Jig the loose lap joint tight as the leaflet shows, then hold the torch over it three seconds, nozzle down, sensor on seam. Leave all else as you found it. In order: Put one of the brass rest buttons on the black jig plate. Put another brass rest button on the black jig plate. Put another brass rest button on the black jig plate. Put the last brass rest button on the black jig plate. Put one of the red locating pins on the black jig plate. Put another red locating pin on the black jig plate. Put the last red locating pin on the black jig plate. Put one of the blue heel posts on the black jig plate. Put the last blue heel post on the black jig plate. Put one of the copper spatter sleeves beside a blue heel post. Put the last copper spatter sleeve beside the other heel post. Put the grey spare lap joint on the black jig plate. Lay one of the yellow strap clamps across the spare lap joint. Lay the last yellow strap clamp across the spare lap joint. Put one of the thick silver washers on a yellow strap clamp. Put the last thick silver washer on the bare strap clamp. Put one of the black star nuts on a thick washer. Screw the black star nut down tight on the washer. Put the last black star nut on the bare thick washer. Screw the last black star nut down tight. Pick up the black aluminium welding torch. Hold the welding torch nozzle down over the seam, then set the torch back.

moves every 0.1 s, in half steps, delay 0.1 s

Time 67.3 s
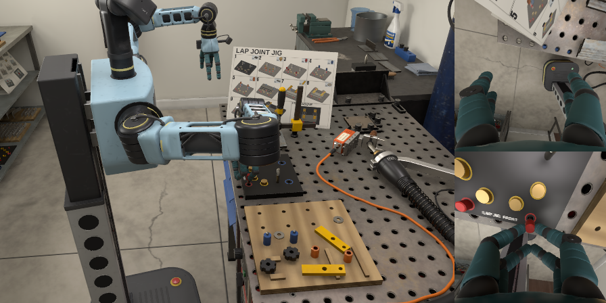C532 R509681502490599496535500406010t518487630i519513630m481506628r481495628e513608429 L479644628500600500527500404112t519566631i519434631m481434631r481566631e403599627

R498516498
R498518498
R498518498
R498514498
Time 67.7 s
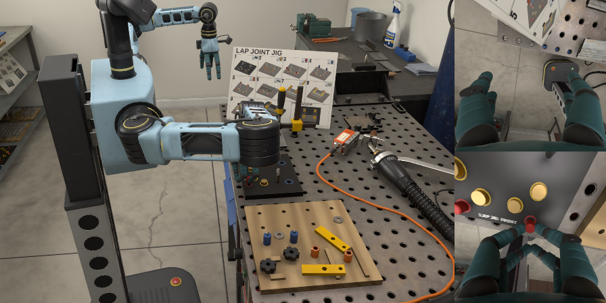C532 R509684502490599496535500406010t518487630i519513631m481506628r481495628e513610430 L479644628500600500527500404112t519566631i519434631m481434631r481566631e403599627

R498508498
hold
Rt500510496i500484493m500492497r500508496
Rt500508497i500487494m500495498r500505497
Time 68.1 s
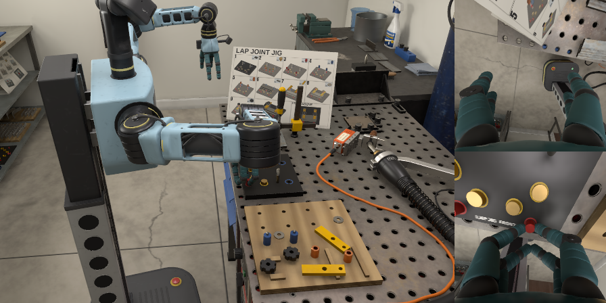C532 R509686502490599496535500406011t518486631i519514630m481507628r481494628e514610430 L479644628500600500527500404112t519566631i519434631m481434631r481566631e403599627

Rt500504499i500492497m500499500r500501500
hold
Rt500502500i500496499m500499500r500501500
Rt500501500i500499500m500499500
Rt500498500i500502500m500502500r500499500
Rt500496500i500504500m500504500r500497500
Rt500493500i500507500m500509501r500490501
Rt500495500m500510502r500489502
Rm500509502r500490502
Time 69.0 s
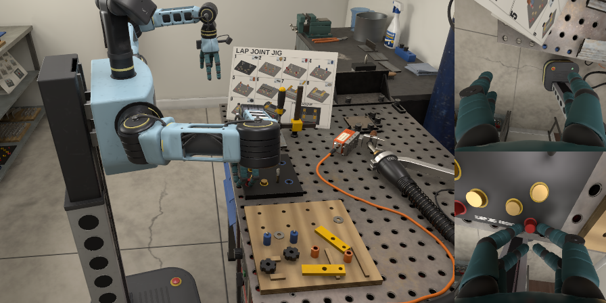C532 R509686502490599496535500406022t518480631i519519631m481513629r481488629e514611430 L479644628500600500527500404112t519566631i519434631m481434631r481566631e403599627

Rr500493501
R498486496500502500500m500504501
R500462494500506500500
R503442478500524500500
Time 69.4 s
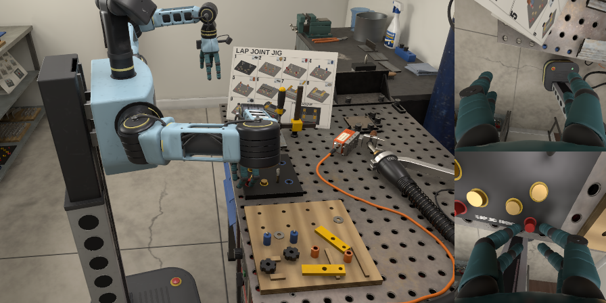C532 R509685502490599496534500406026t518479631i519522631m481520631r481480631e514610430 L479644628500600500527500404112t519566631i519434631m481434631r481566631e403599627

R508436454500548500500r500499500
R515444425500576500500t500498500i500502500m500503500r500497500e458478414
R523460399500600502500e441490393
R525476385500616502500t500498500m500502500
